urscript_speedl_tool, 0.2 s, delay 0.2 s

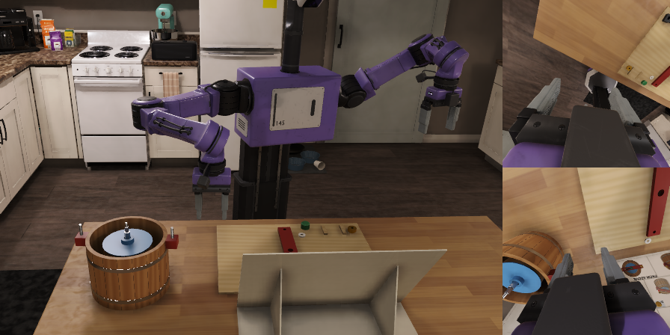R -85 632 1093, -1 100 -1, 100 1 3, 55. L 575 472 1368, 0 100 0, -93 0 -37, 94. Base. Camera 1695, 1 41 91, 100 -3 0

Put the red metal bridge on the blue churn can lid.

speedl(in_tool([0.070, 0.236, 0.122, 0.01, 0.00, -0.07]), a=5) # right
rq_move(98) # right
speedl(in_tool([0.000, 0.000, 0.000, 0.00, 0.00, 0.00]), a=5) # left
rq_move(0) # left
set_base([0.000, 0.000, 0.00])
